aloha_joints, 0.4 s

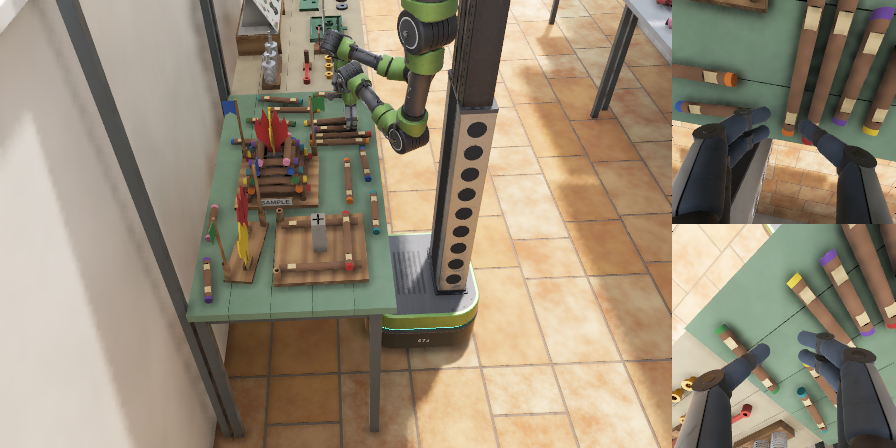R joints 25 -16 121 -42 -107 -92, 292 -395 944, 0 0 -100, 55 83 0, 30, tips 0 -24 145, 12 23 146, -12 23 146. L joints -61 2 101 15 -72 154, 274 -175 930, 0 10 -100, 6 -99 -10, 31, tips 0 25 145, 12 -23 147, -12 -23 147. Torso joints 748. Base. Camera 325 1640 2203, 1 -71 -71, -100 3 -4
[-1.070, 0.041, 1.763, 0.256, -1.258, 2.685, 0.24, 0.000, 0.025, 0.145, 0.012, -0.023, 0.147, -0.012, -0.023, 0.147, 0.428, -0.281, 2.103, -0.726, -1.859, -1.613, 0.24, 0.000, -0.024, 0.145, 0.012, 0.023, 0.146, -0.012, 0.023, 0.146, 0.748, 0.000, 0.000, 0.000]

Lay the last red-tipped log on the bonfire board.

[-1.014, 0.235, 1.367, 0.348, -1.092, 2.504, 0.24, 0.000, 0.024, 0.146, 0.012, -0.023, 0.147, -0.012, -0.023, 0.147, 0.429, -0.281, 2.103, -0.726, -1.859, -1.613, 0.24, 0.000, -0.024, 0.145, 0.012, 0.023, 0.146, -0.012, 0.023, 0.146, 0.748, 0.000, 0.000, 0.000]
